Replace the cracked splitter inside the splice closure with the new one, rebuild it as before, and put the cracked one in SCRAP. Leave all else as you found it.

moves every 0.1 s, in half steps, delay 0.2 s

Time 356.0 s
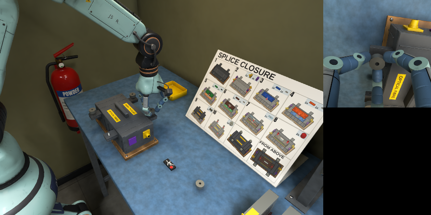C537 R487613399500600499403500478024t500480646i517510646m483510646e423500370

R500502500500548500500t500509495i487493493m512493493
R500502500500588500500
R500502500500608500500
R500500500500610500500t500509496i485494493m512491493
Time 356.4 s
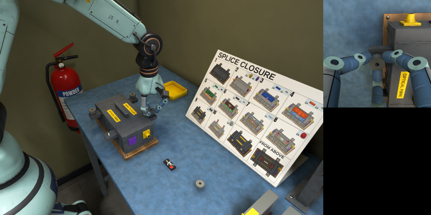C537 R487613399500600500400500502020t500482645i516508646m485510645e423500370

R500500500500610500500t500511495i484493491m514490492
R500500500500612500500i483493491m515490492
R502500501500610500500
R502500501499608502500
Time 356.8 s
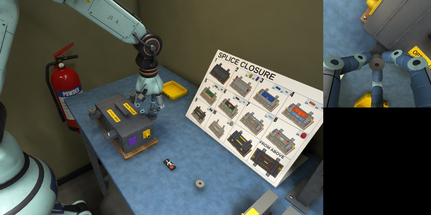C537 R487614399500600500435500576019t500482645i515508645m485509645e423500369

R502500501499610502500
R500500500498610499500
R500500500498612499500
R500500500500610500500
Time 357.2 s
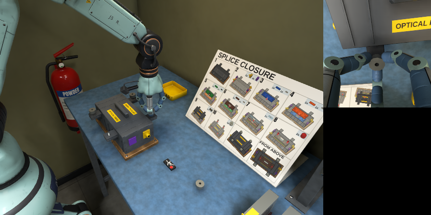C537 R487614399499600500502500600019t500482645i515508645m485509645e423500370

R501500498500610500500
R500500500500610500500i483495492
R500500500500610500500
R501500498500612500500
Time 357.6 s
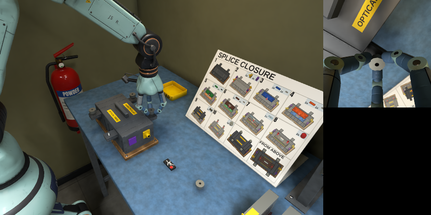C537 R487614399500600500582500557019t500482645i515508645m485509646e423500370

R500500500500612500500
R500500500500610500500
R500500500500612500500
R500502500499608502500
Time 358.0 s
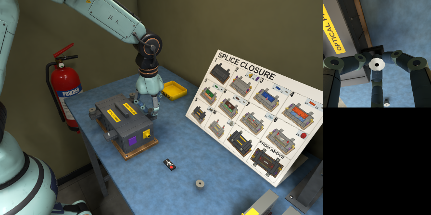C537 R487614399500600500599500487019t500482645i515508645m485509646e423500370

R500502500500608500500
R498500499500610500500
R498500499500610500500
R500502500500610500500
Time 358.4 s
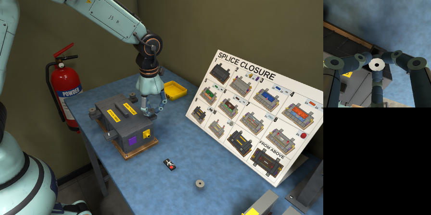C537 R487614399500600500547500412019t500482645i515508645m485509646e423500370

R500500500500610500500i483495491m515489491
R500500500499612502500
R500502500499612502500
R499502502498602499500
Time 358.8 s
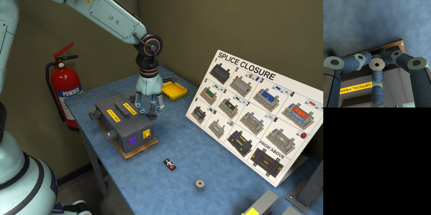C537 R487614399500600500476500403019t500482645i515508646m485509646e423500370

R499500502498562499500
R499500502500522500500
hold
hold
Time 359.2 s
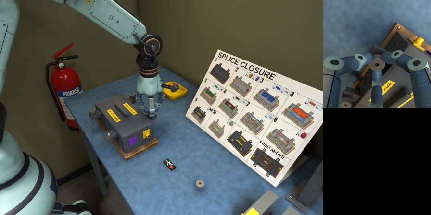C537 R487614399500600500420500440019t500482645i515509645m484509646e423500370

R499498502t500506498i491497497m508495496
R499494502500492500500t500501500i499500500m501500500
R499494502500452500500t500498500i502501500m498501500
R499496502500410500500t500498499
R500498500500394500500
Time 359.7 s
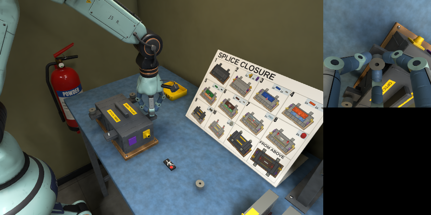C537 R487613399500600500420500440021t500481646i516509646m484509646e423500370

R500500500502392501500
R500500500502390501500
R500500500501388498500t500501500
R500500500501390498500
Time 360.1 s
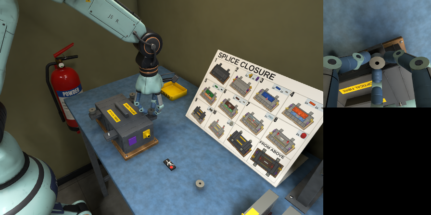C537 R487613399500600500481500402025t500479645i517511646m482510646e423500370

R500500500502388501500
R500500500502390501500
R500500500500388500500
R500500500500390500500
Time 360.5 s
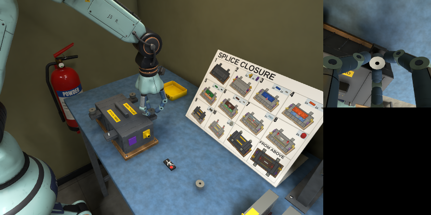C537 R487613399500600500561500420024t500480645i517510646m482510646e422500369

R500500500500388500500
R500502500500390500500
R500500500500392500500
R500500500502390501500
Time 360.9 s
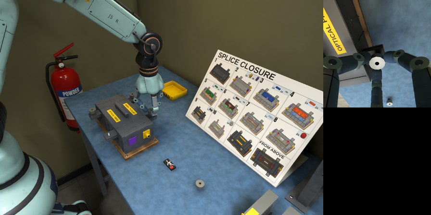C537 R487613399500600500600500493024t500480645i517510646m482510646e422500369

R500500500502392501500
R500500500500388500500
R500500500500388500500
R500500500500390500500
